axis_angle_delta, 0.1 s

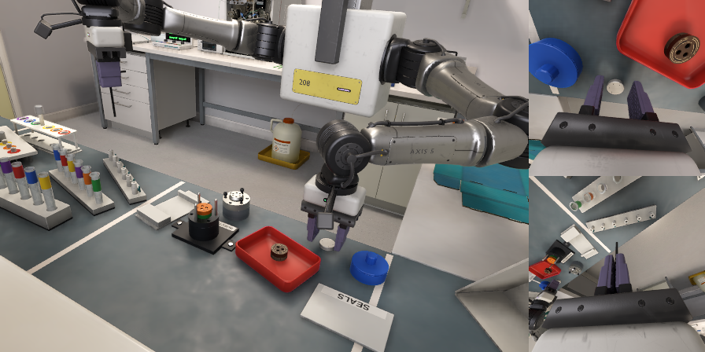R 602 -270 239, 0 0 -100, -44 -90 0, 3. L 554 217 33, 0 1 -100, 4 -100 -1, 40. Base. Camera 1070 363 414, -78 -43 -46, -51 86 6

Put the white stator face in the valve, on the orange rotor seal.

right position: 0.0 0.0 0.0; gripper: 0.0
left position: 0.0 0.0 -1.7
base: 0.0 0.0 0.0
